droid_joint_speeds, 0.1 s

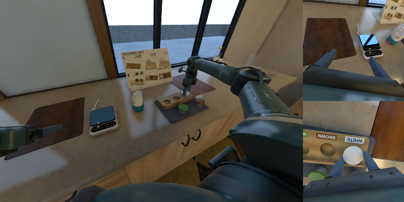R joints 87 61 -89 55 89 -87 -27, 511 -549 55, 0 -2 -100, 34 -94 2, 58. L joints 114 67 -116 130 57 -43 53, 482 188 153, 68 -35 -64, -45 -89 0, 100. Torso joints 356. Base. Camera 103 -40 446, 69 -38 -62, -48 -88 0

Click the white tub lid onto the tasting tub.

[0.00, 0.00, 0.00, 0.00, 0.00, 0.00, 0.00, 0.57, 0.00, 0.00, 0.00, 0.00, 0.00, 0.00, 0.00, 0.09, 0.000, 0.000, 0.000, 0.00]
